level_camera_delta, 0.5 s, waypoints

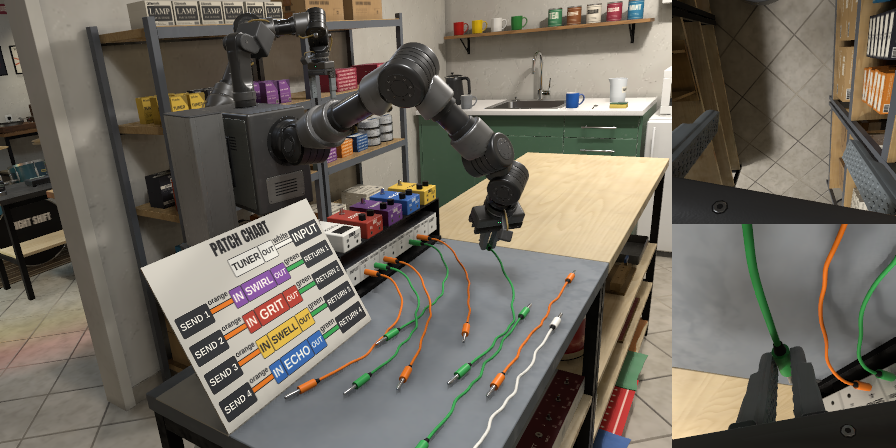R 327 484 1221, -6 85 52, -99 1 -14, 13. L -62 171 2073, 0 100 0, -61 0 80, 110. Base. Camera 576, -3 31 95, 100 9 0

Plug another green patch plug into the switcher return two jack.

R382512511499431501487 L500500500 B500500500
